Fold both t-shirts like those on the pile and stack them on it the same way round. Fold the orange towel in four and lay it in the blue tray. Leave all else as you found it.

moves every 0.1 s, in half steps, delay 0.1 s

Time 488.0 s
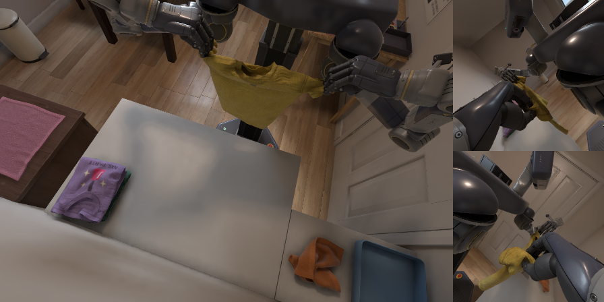C566 R493603374544590500590456498000t516541623i521557625m504556625r488552622l472554609e426622423 L577603346463590525573544448000t516458622i521444625m504443624r487447622l472446609e654632330

R523522549500494503500 L523522552499508496500e512522522
R521522546500494503500 L521524546e507522523
R513514529 L513514529499504499500e509516516
R504504510500498500500 L505504512e504504504
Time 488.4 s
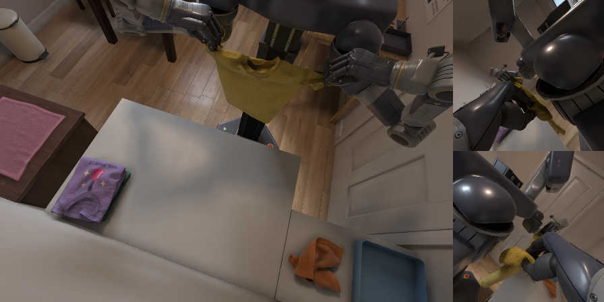C566 R497608384542591501591458502000t516541623i521557625m504556625r488552622l472554609e427626428 L582608356467591526572542445000t516458622i521444625m504443624r487447622l472446609e656636335

L501500501
hold
hold
hold
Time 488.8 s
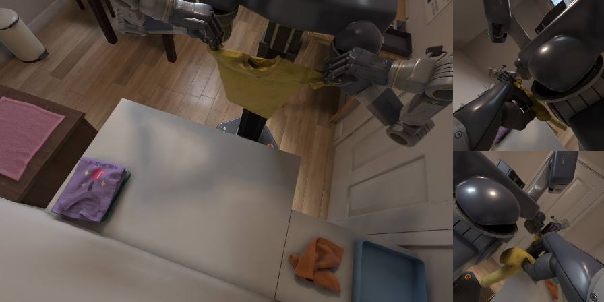C566 R497608384542591501591458503000t516541623i521557625m504556625r488552622l472554609e427626428 L582608356467591526571542444000t516458622i521444625m504443624r487447622l472446609e656636335

hold
hold
hold
hold
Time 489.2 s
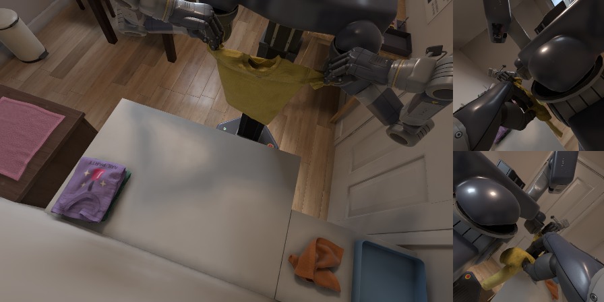C566 R497608384542591501591458503000t516541623i521557625m504556625r488552622l472554609e427626428 L582608356467591526571542444000t516458622i521444625m504443624r487447622l472446609e656636335

hold
hold
hold
hold
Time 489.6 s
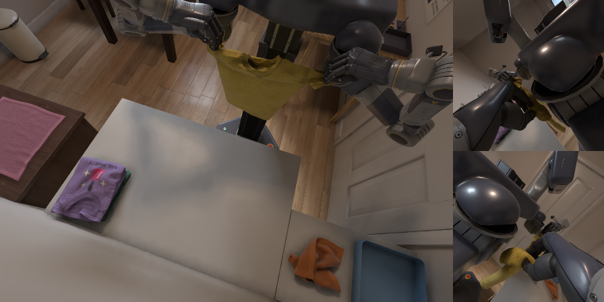C566 R497608384542591501591458503000t516541623i521557625m504556625r488552622l472554609e427626428 L582608356467591526571542444000t516458622i521444625m504443624r487447622l472446609e656636335

hold
hold
hold
hold
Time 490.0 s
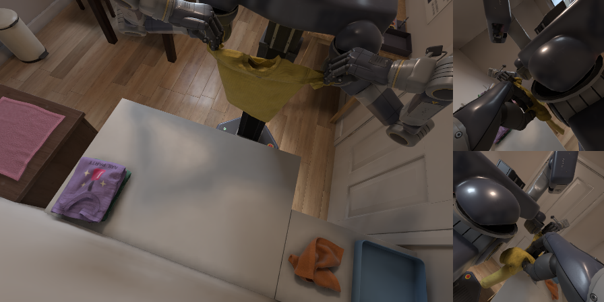C566 R497608384542591501591458503000t516541623i521557625m504556625r488552622l472554609e427626428 L582608356467591526571542444000t516458622i521444625m504443624r487447622l472446609e656636335

hold
hold
hold
hold
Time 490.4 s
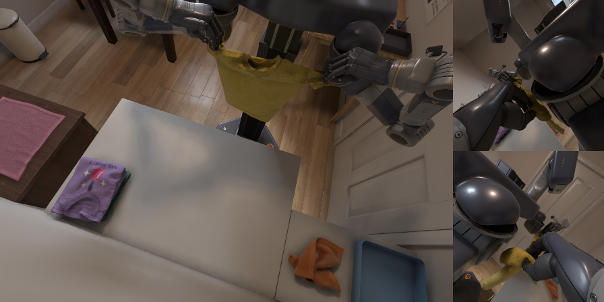C566 R497608384542591501591458503000t516541623i521557625m504556625r488552622l472554609e427626428 L582608356467591526571542444000t516458622i521444625m504443624r487447622l472446609e656636335

hold
hold
hold
hold
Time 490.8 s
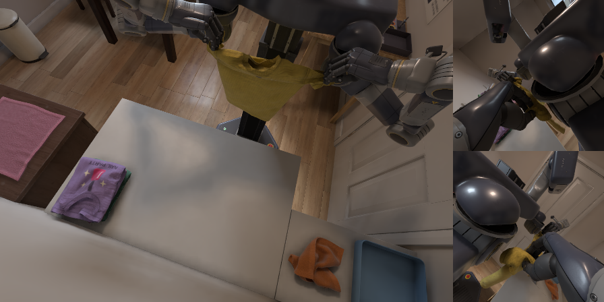C566 R497608384542591501591458503000t516541623i521557625m504556625r488552622l472554609e427626428 L582608356467591526571542444000t516458622i521444625m504443624r487447622l472446609e656636335

hold
hold
hold
hold
hold
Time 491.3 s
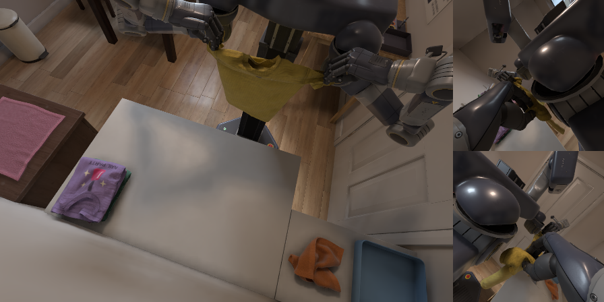C566 R497608384542591501591458503000t516541623i521557625m504556625r488552622l472554609e427626428 L582608356467591526571542444000t516458622i521444625m504443624r487447622l472446609e656636335

hold
R503528503500500503500e504520510 L501528501499500499500
R503558503500500506500e511536515 L500558503497500497500
R503570503500500506500e515548516 L501570504497500497500
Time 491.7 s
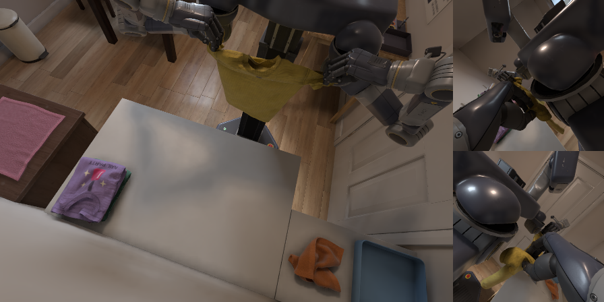C566 R497612384541591501591459503000t516541623i521557625m504556625r488552622l472554609e428630429 L582612356468591525572541444000t516458622i521444625m504443624r487447622l472446609e656642337

R500570503500500506500e516550518 L501568504496500496500
R500568503500500506500e518548519 L500568503496500496500
R501568501500500506500e520548517 L501568501496500496500
R501568501500500506500e525548515 L501568501496500496500e481556542
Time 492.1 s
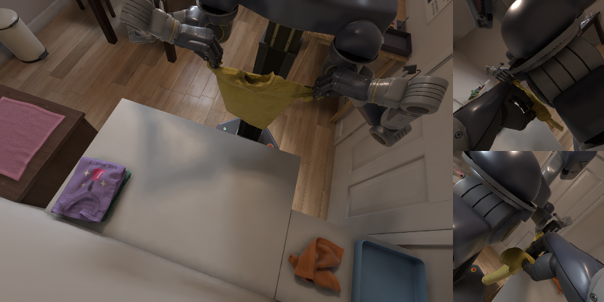C566 R497628384538593502593462503000t516541623i521557625m504556625r488552622l472554609e432641433 L582628357470593524573538443000t516458622i521444625m504443624r487447622l472446609e652656344

R501568501498500507500e526548517 L501568501496500496500e495542554
R501568501498502507500e529546517 L500568500496498496500e506528563
R499566499500504506500e532546517 L497568497496496496500e507522564
R496566490500504506500e527532518 L495566491495496494500e507514558
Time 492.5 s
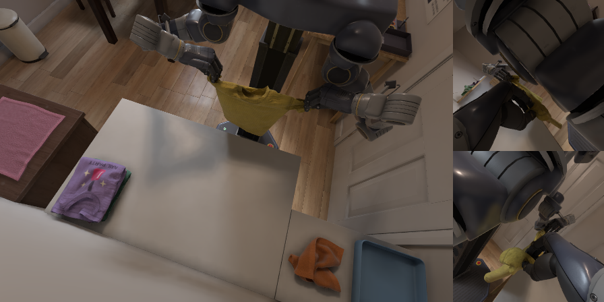C566 R497643384534594501594466502000t516541623i521557625m504556625r488552622l472554609e439652437 L582643356473594521575534443000t516458622i521444625m504443624r487447622l472446609e651664358

R492566483500504506500e516510523 L494564484495496494500e508506550
R491562478500504506500e512508516 L491562478496496496500e512498540
R490560474498504507500e514518503 L490560474494496497500e517488531
R489558470498504507500e512520495 L489558470494496497500e516486518
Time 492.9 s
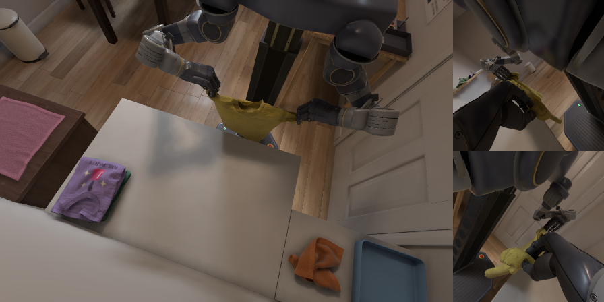C566 R496658380530595500595470499000t516541623i521557625m504556625r488552622l472554609e443655440 L580658352476595518577530444000t516458622i521444625m504443624r487447622l472446609e653664367

R486556467500506506500e508518490 L487556465496494496500e513484505
R483552461500508506500 L483552461496492496500e513484494
R482546457498510507500 L482548457496490496500e502494487
R481540452500512508500 L481542452496488496500e492504483
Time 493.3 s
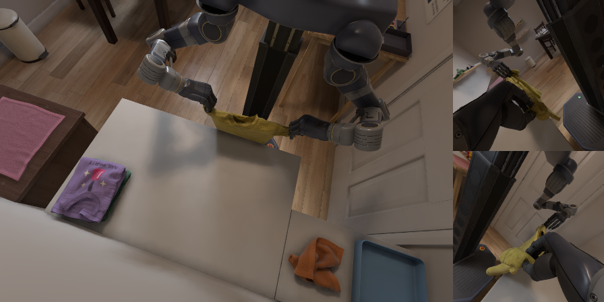C566 R492670371526597499596474495000t516541623i521557625m504556625r488552622l472554609e444659437 L577670344479597515581526447000t516458622i521444625m504443624r487447622l472446609e655661366

R480536448500514506500 L478536449496486496500e488508475
R478532447500514506500 L477530445496486496500e489506470
R478528444500514506500 L477528445497486497500e487504468
R477526442500514506500 L476524444497486497500
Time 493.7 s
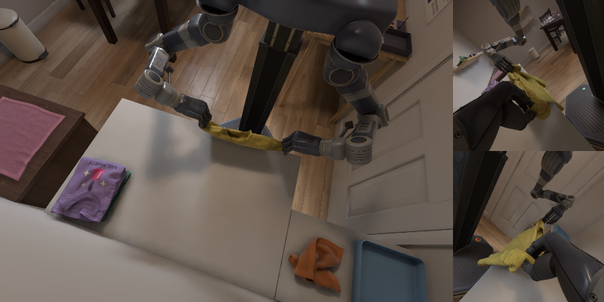C566 R487678359521598497596478485000t516541623i521557625m504556625r488552622l472554609e442659431 L572678331481598511587522455000t516458622i521444625m504443624r487447622l472446609e653662359

R477522442500514506500 L477522442496486496500
R476518441500514506500 L476518441496486496500e476508462
R477516440498512504500e496502457 L476516441497488497500
R476514438500512503500 L474514439497488497500
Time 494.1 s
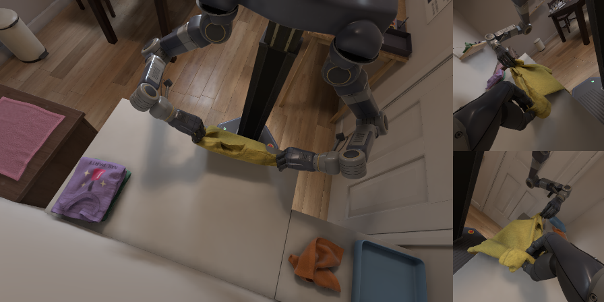C566 R482683346517598496595482475000t516541623i521557625m504556625r488552622l472554609e441659422 L567683318483598507591518464000t516458622i521444625m504443624r487447622l472446609e648663351

R476512438500510503500 L476512438497490497500
R474510439500510503500 L476510438499492499500
R474510439499508501500 L476510438497492500500
R476510438499508501500 L476510438497490500500
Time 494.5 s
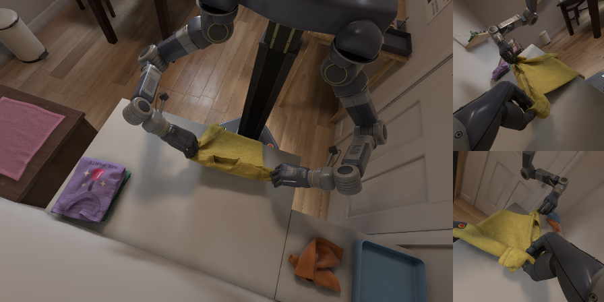C566 R477686332516599495593483468000t516541623i521557625m504556625r488553622l472554609e440658412 L561686304485599506594517470000t515458622i521444625m504443624r487447622l472446609e644661340

R476508438500508503500e491480451 L476508438499490499500e479484454
R476508438500508503500e492478450 L476508438499492499500e478480452
R475506437499510501500e497480449 L476506438499492499500e474482456
R476506438499510501500 L476506438497492500500e469484458
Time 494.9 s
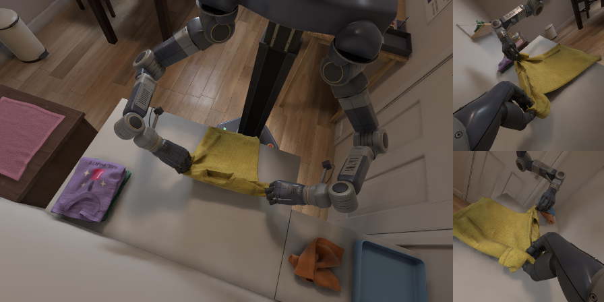C566 R471688317515599495592485463000t516541623i521557625m504556624r488553622l472554609e438653401 L556688290485599504596515476000t515458622i521444625m504443624r487447622l472446609e638658331

R474504439500508503500 L476506438497492500500e468482459
R474502439500508503500 L473504438499492499500e465480459
R476502438499508501500 L476502438499492499500e462478459
R475502437499508501500 L476500438499492499500e459478461
